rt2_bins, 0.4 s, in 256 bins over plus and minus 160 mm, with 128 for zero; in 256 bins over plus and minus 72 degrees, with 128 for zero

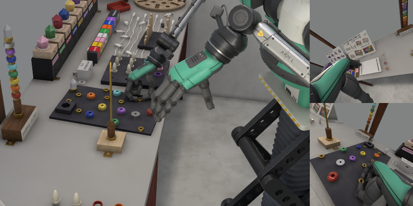R 391 -339 808, 3 34 -94, 100 -6 1, 5, tips 18 32 106, 18 60 108, 6 44 72, -10 40 64, -21 39 58. L 432 250 1174, 0 0 -100, -100 0 0, 96, tips 15 12 123, 21 -106 124, 4 -106 125, -13 -107 122, -28 -104 102. Base. Camera 712 1075 1751, -21 -81 -55, -97 23 4

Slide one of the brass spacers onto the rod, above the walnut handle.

0 128 128 142 128 128 128 255 128 129 128 128 127 128 128 128 126 128 128 126 128 129 127 128 128 128 128 128 128 0 128 128 128 128 128 128 128 128 128 128 128 128 128 128 128 128 128 128
